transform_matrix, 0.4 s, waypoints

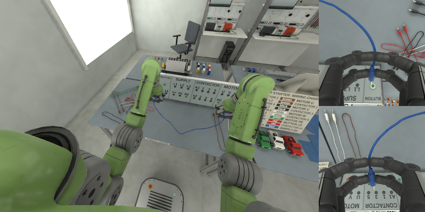R 535 -244 1149, 19 0 -98, 0 100 0, 0, tips 19 -11 130, 18 3 130, -18 11 132, -18 -11 133. L 553 157 1150, 18 0 -98, 0 100 0, 0, tips 18 10 128, 18 -1 129, -18 -10 132, -18 12 133. Base. Head 14 50. Camera 107 19 1646, 62 16 -77, 25 -97 0
right matrix: -0.982 0.004 0.189 0.535 0.003 1.000 -0.003 -0.244 -0.189 -0.002 -0.982 1.149; gripper: 0.000; thumb: 0.019 -0.011 0.130; index: 0.018 0.003 0.130; middle: -0.018 0.011 0.132; ring: -0.018 -0.011 0.133
left matrix: -0.983 0.005 0.184 0.553 0.005 1.000 -0.001 0.157 -0.184 -0.001 -0.983 1.150; gripper: 0.000; thumb: 0.018 0.010 0.128; index: 0.018 -0.001 0.129; middle: -0.018 -0.010 0.132; ring: -0.018 0.012 0.133
base: 0.000 0.000 0.000
head: 0.252 0.875

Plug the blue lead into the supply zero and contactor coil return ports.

right matrix: -0.982 0.003 0.188 0.535 0.003 1.000 -0.003 -0.244 -0.188 -0.002 -0.982 1.149; thumb: 0.018 -0.004 0.125; index: 0.018 -0.009 0.122; middle: -0.018 -0.009 0.120; ring: -0.018 0.010 0.120
left matrix: -0.983 0.005 0.184 0.553 0.004 1.000 -0.002 0.157 -0.184 -0.001 -0.983 1.151; thumb: 0.018 0.004 0.125; index: 0.018 0.010 0.121; middle: -0.018 0.009 0.120; ring: -0.018 -0.010 0.120
base: 0.015 -0.004 0.000
